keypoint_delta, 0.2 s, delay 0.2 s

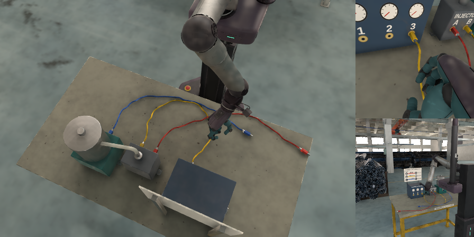R 158 1114 415, 22 92 -33, -90 6 -44, 16, tips 17 25 106, 17 69 107, 6 44 74, -10 40 66, -21 39 59. Base. Camera 1209, -2 91 41, 100 3 0

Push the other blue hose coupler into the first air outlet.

R559533537525497552554499532t500500500i500501500m499500500r500500500l500500500 B500500500
